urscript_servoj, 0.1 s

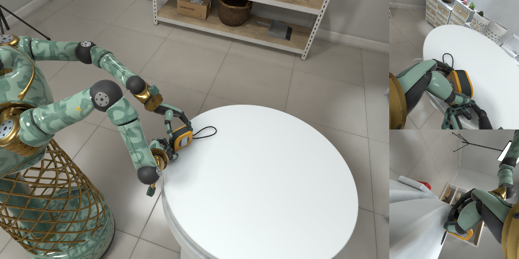R joints 119 8 -39 103 -82 90 -43, 437 -239 122, 81 17 -56, -20 98 0, 10, tips 15 23 90, 14 56 91, 6 36 62. L joints 87 -13 85 56 64 36 -55, 471 -224 159, -5 -88 -47, -91 -15 38, 62, tips 15 -2 105, 19 -74 106, 5 -79 105. Torso joints 543. Camera 219 -744 847, 33 57 -75, 90 -44 6
servoj([2.0836, 0.1368, -0.6837, 1.7929, -1.4271, 1.5734, -0.7467]) # right
rq_move(222) # right
set_thumb([0.015, 0.023, 0.090]) # right
set_index([0.014, 0.056, 0.091]) # right
set_middle([0.006, 0.036, 0.062]) # right
servoj([1.5233, -0.2280, 1.4816, 0.9760, 1.1242, 0.6293, -0.9682]) # left
rq_move(60) # left
set_thumb([0.015, -0.002, 0.105]) # left
set_index([0.019, -0.074, 0.106]) # left
set_middle([0.005, -0.079, 0.105]) # left
set_torso([0.543])

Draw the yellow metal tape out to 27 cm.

servoj([2.0795, 0.1370, -0.6804, 1.7798, -1.4252, 1.5713, -0.7379]) # right
rq_move(241) # right
set_thumb([0.015, 0.027, 0.091]) # right
set_index([0.015, 0.051, 0.092]) # right
servoj([1.5170, -0.2367, 1.4812, 0.9650, 1.1364, 0.6302, -0.9800]) # left
rq_move(107) # left
set_thumb([0.015, -0.037, 0.099]) # left
set_index([0.018, -0.055, 0.104]) # left
set_middle([0.004, -0.067, 0.104]) # left
